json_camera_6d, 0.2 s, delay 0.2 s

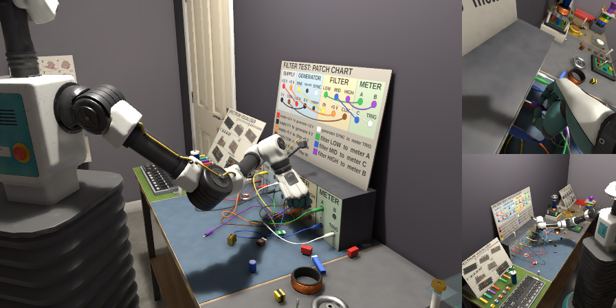R 234 176 1163, 22 80 55, 40 44 -80, 0, tips 18 35 106, 19 56 107, 7 45 63, -10 43 56, -22 42 50. Base. Camera 637, -3 -95 -32
{"arm": {"position": [0.234, 0.176, 1.163], "rotation": [0.889, -0.399, 0.224, 0.400, 0.442, -0.803], "gripper": 0.000, "thumb": [0.018, 0.035, 0.106], "index": [0.019, 0.056, 0.107], "middle": [0.007, 0.045, 0.063], "ring": [-0.010, 0.043, 0.056], "little": [-0.022, 0.042, 0.050]}, "base": [0.000, 0.000, 0.000]}

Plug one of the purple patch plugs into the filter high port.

{"arm": {"position": [0.225, 0.175, 1.158], "rotation": [0.889, -0.394, 0.235, 0.406, 0.438, -0.802], "gripper": 0.000, "thumb": [0.021, 0.046, 0.101], "index": [0.021, 0.046, 0.102], "middle": [0.007, 0.046, 0.062], "ring": [-0.010, 0.044, 0.055], "little": [-0.022, 0.042, 0.050]}, "base": [0.000, 0.000, 0.000]}
